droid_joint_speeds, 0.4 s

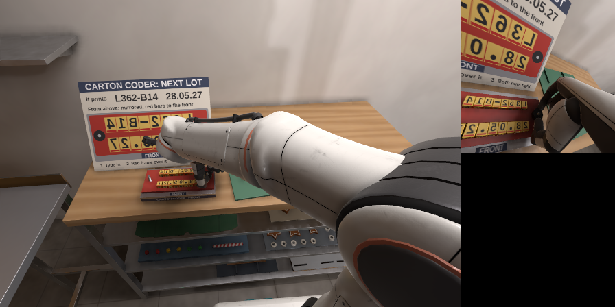R joints -35 -3 122 -57 60 72, 508 190 34, -3 2 -100, 87 -49 -4, 9, tips 20 46 153, 25 89 156, 9 64 89, -14 61 79, -31 59 72. Torso joints 381. Base. Camera 23 152 593, 73 -5 -68, -7 -100 0

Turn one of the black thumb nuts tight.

[0.00, 0.00, 0.00, 0.00, 0.00, 0.01, 0.93, -0.026, -0.048, 0.020, -0.008, 0.046, 0.022, 0.000, 0.000, 0.000, 0.000, 0.000, 0.000, 0.000, 0.000, 0.000, 0.000, 0.000, 0.000, 0.000]
